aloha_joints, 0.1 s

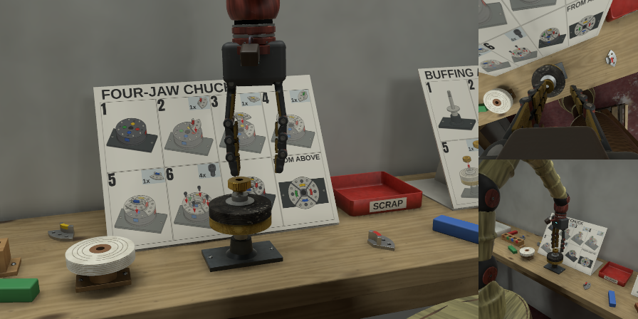R joints 11 10 28 94 0 49 26, 571 -102 167, -1 0 -100, -59 -80 1, 54. Torso joints 250. Camera -79 350 381, 81 -52 -26, -55 -84 -3
[0.187, 0.181, 0.486, 1.632, -0.003, 0.847, 0.450, 0.41, 0.250]

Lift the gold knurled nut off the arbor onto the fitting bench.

[0.172, 0.191, 0.481, 1.619, -0.001, 0.856, 0.630, 0.41, 0.250]
